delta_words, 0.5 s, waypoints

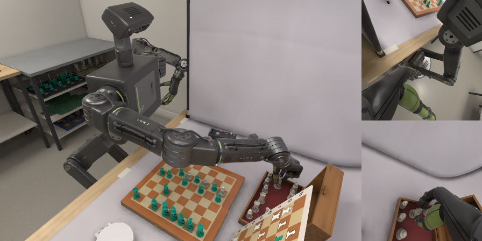R 361 647 596, 1 100 0, 85 -1 53, 25, tips 15 26 125, 24 66 126, 6 67 125, -10 40 66, -22 39 59. L -133 598 1207, -87 48 10, -24 -60 76, 96, tips 15 12 123, 21 -106 124, 4 -106 125, -13 -107 122, -28 -104 102. Base. Camera 1453, -1 55 84, 100 1 0

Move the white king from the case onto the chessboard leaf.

R left 1 tipaway 0 close 19t500511500i500490500m500490500r500499499l500500500 L left 1 tipaway 0 B501500500
